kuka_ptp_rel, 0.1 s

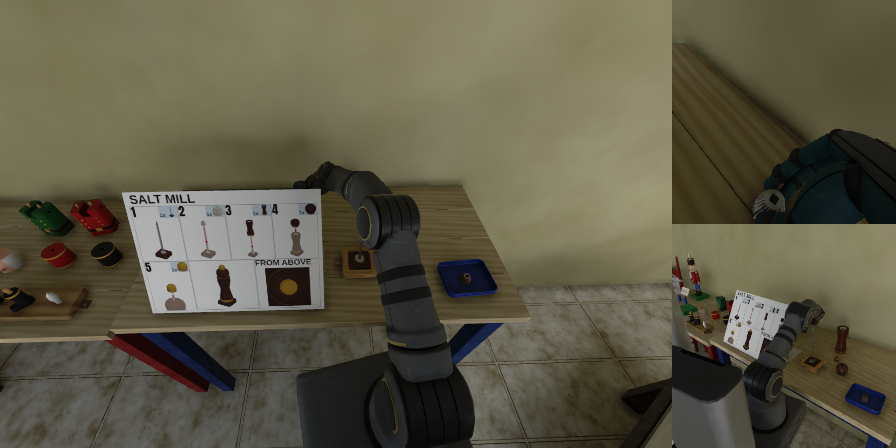R joints 5 56 13 64 30 29 -23, 675 122 830, -5 40 -91, 99 13 0, 16, tips 13 23 104, 21 50 106, 5 53 105. Torso joints 475. Base. Camera 17 141 1446, 65 -16 -74, -23 -97 0

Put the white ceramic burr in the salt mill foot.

PTP_REL {A1 -0.03, A2 -2.68, A3 -0.65, A4 0.33, A5 -0.49, A6 2.17, A7 1.49}
GRIP(1.6)
